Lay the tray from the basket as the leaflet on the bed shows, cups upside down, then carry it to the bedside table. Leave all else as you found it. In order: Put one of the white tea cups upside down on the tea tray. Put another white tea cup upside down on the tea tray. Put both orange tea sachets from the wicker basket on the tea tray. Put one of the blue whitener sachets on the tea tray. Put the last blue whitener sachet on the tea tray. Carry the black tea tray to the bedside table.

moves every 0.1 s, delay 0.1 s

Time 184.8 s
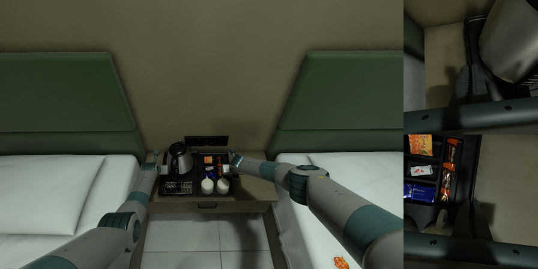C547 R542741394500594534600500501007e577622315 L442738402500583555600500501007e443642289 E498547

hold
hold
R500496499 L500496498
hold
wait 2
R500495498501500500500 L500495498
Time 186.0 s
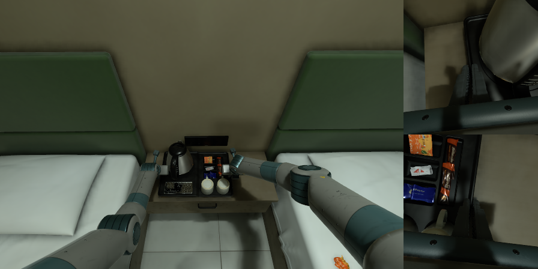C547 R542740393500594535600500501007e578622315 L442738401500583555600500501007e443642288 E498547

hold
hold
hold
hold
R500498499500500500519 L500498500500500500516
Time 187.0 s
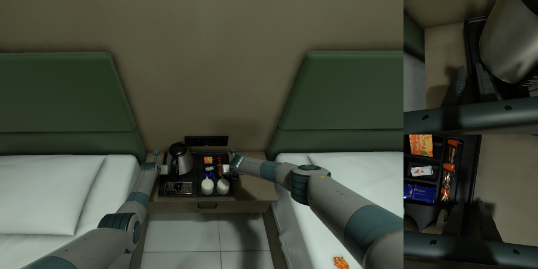C547 R542740394500594535600500501026e578622316 L442738402500583555600500501023e443642289 E498547

R501485496 L498486496
R502478493 L498479493
R503473488 L497474489
R505470480 L496470481
R507467473 L494467474
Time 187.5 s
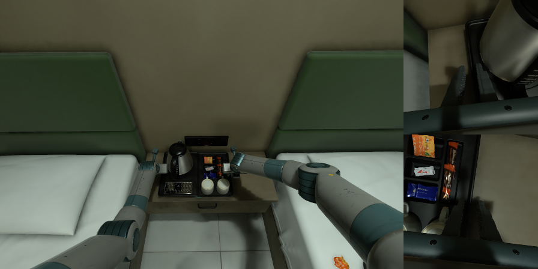C547 R543735392500594534600500501026e585619316 L442732400500583555600500501023e443645283 E498547

R508463467 L492463466
R509459462 L491459462
R510457460 L490457459
R510456458e545480489 L490456458
R511456458 L490456458
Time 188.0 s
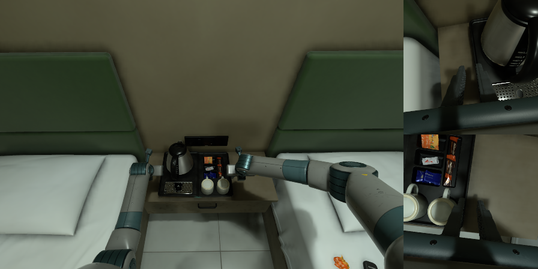C547 R546720380500594534600500501026e604613313 L439718388500583555600500501023e442653266 E498547

R510457459 L490457459
R510460461 L490460462
R508464466 L491465466
R506471473 L493472473
R504479480 L495479480
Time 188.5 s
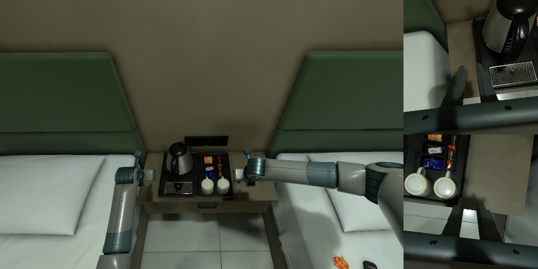C547 R550704364500594534600500501026e620606307 L435702373500583556600500501023e440657251 E498547

R503488488 L497487488
R501494494
hold
hold
R498499500500500500497
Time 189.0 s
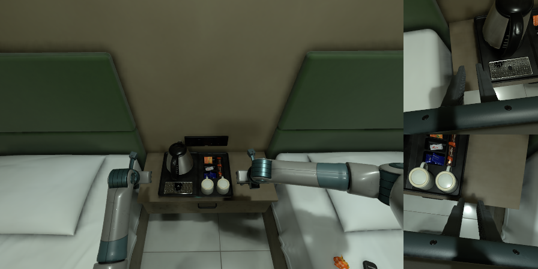C547 R551699359500594534600500501026e624604306 L434696368500583555600500501023e439657247 E498547

R491499507498500500500
R482500516496500500497e478499520
R470501528494500500500e464499530
R460502537492500500497e451499537
R453502543491501500500
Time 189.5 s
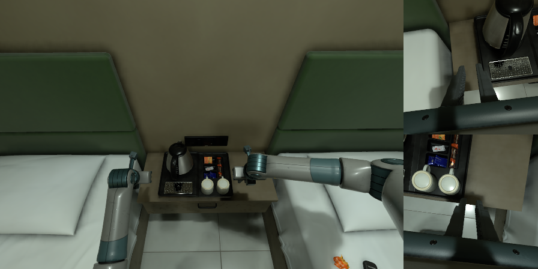C547 R545699365500596530600500501017e615604313 L434696368500583555600500501023e439657247 E498547

R449501546490501500497
R448500547490500500500
R448500547490500500497
R450500546491500500500
R454501542491500500497
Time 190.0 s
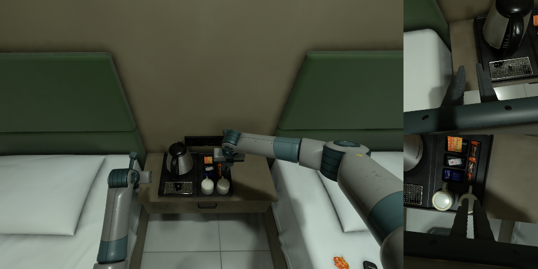C547 R528700382500599517600500501011e593604325 L434696367500583555600500501023e439657247 E498547

R462500535493500500500
R471500526495500500497
R483499515
hold
R498499502
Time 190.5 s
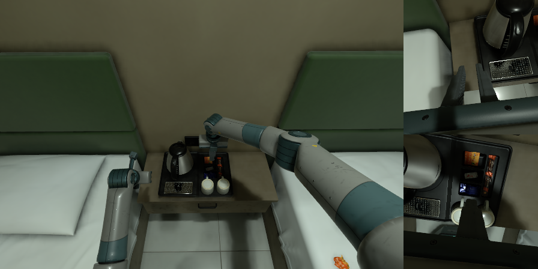C547 R513701395500600506600500501000e566602331 L434696367500583555600500501023e440657247 E498547

hold
L500499499
hold
R500501499 L500501499
R501505499e497506500 L500505499e501507501
R501513499e497514500 L500513499e501515502
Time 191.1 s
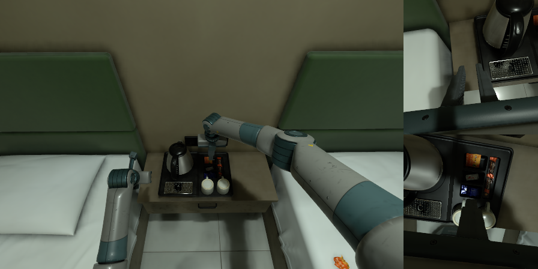C547 R513701396500600507600500501000e564603331 L434697367500583555600500501023e440657247 E498547

R501522499e497523500 L500522499e501523501
R500529499e494529499 L500530500e501527501
R500533499e493531499 L500533500e500528500
R500531499e494530499 L500531499e500528501
R500528499e495529500 L500528499e500528501
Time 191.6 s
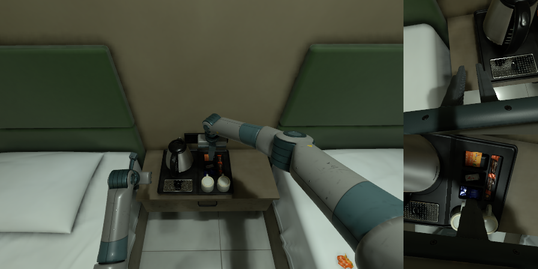C547 R513703396500600507600500501000e563604331 L434698367500583555600500501023e440658246 E498547

R500526499e496528500 L501526499e500528501
R500526499e497528500 L501526500e500528502
R500527499e497528500 L501527500e500528502
R500526499e497529500 L500527500e500528502
R501525499e497528500 L500526499e500528501
